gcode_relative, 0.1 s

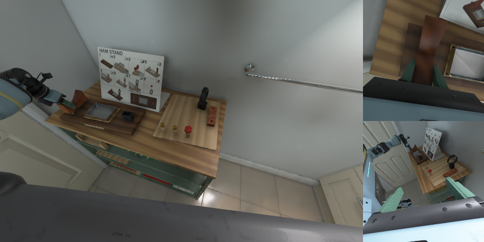R 329 -319 370, 36 82 -45, 90 -43 -6, 110. L 592 657 84, 35 -6 -94, -13 -99 1, 40. Base. Camera 181 8 529, 64 7 -77, 11 -99 0

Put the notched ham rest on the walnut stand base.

T2 G91 G1 X0.1 Y0.8 Z-4.8 A0.0 B0.0 C0.0 S29.7
